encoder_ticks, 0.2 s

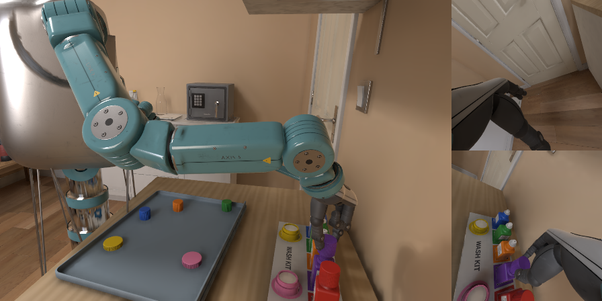R joints 18 48 16 64 63 -67 -42, 453 -595 128, 0 0 -100, 99 14 0, 14, tips 15 26 124, 15 65 125, 6 45 63. L joints -25 52 -4 117 21 -44 35, 336 368 43, 0 0 -100, -100 0 0, 96, tips 15 12 123, 21 -106 124, 4 -106 125. Torso joints 382. Base. Camera 111 -915 419, 37 89 -28, 93 -38 2
2252,2595,2232,2774,2762,1287,1573,14,15,26,124,15,65,125,6,45,63,1768,2634,1998,3381,2286,1543,2445,96,15,12,123,21,-106,124,4,-106,125,382,0,0,2048

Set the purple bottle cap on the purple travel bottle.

2252,2591,2231,2766,2762,1294,1567,1,17,45,119,18,46,119,6,44,63,1768,2634,1998,3381,2286,1543,2445,96,15,12,123,21,-106,124,4,-106,125,382,0,0,2048
